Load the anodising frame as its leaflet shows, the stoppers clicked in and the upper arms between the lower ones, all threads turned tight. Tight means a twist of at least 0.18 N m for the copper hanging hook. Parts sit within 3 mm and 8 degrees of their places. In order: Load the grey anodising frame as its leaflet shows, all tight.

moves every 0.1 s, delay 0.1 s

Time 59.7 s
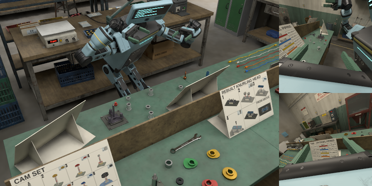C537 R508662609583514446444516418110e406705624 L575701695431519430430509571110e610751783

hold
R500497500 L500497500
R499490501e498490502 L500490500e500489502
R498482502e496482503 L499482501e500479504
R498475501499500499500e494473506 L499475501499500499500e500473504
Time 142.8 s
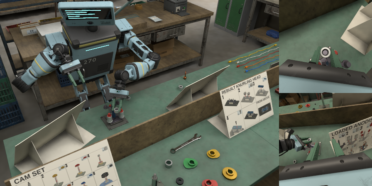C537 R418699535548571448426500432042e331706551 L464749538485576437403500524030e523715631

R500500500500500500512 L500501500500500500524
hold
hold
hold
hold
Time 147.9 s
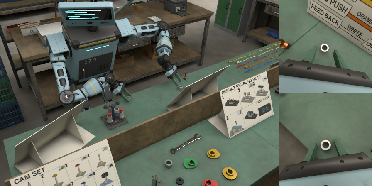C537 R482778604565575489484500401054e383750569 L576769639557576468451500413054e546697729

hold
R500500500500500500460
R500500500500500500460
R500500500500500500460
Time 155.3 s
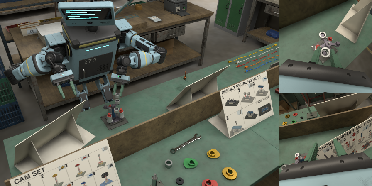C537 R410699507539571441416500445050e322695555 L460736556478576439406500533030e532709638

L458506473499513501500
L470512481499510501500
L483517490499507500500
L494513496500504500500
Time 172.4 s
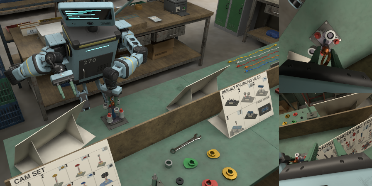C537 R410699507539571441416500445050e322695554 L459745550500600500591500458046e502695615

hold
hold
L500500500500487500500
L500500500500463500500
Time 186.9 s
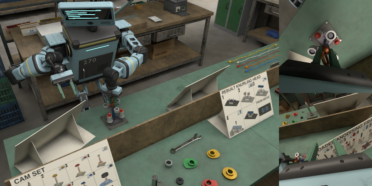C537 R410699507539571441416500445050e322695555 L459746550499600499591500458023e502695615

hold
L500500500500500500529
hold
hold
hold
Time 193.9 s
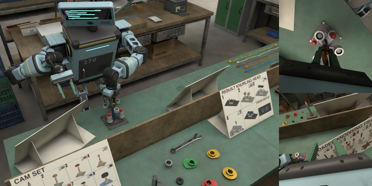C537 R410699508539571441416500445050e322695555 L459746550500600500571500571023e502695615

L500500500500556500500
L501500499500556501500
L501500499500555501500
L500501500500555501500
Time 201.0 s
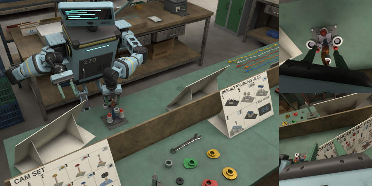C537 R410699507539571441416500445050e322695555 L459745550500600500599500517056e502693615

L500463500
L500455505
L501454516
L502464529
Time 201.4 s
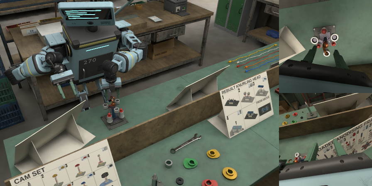C537 R410699507539571441416500445050e322695555 L459729552500600500599500517056e503684616

L504478542e531485518
L504490550e536486523
L504497552e534489524
L502499545e526496519
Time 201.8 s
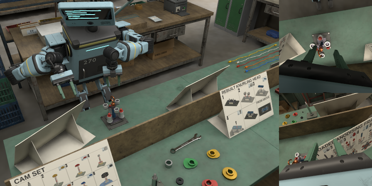C537 R411699508539571441416500445050e322695554 L461720570500600499599500517056e517678625

L502500533
L501501520
L500500509
hold
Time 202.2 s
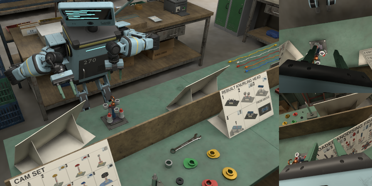C537 R410699508539571441416500445050e322695554 L461720582500600499599500517056e523678629

L500501500
hold
hold
hold
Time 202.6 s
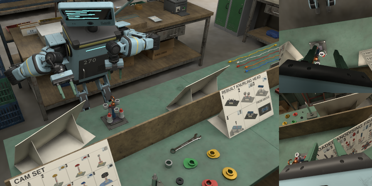C537 R410699507539571441416500445050e322695554 L461720583500600500599500517056e523678628

hold
hold
hold
hold
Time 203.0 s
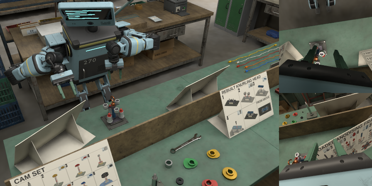C537 R410699507539571441416500445050e322695554 L461720583500600500599500517056e523678628

hold
hold
hold
hold
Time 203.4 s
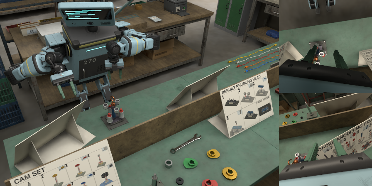C537 R410699507539571441416500445050e322695554 L461720583500600500599500517056e523678628

done
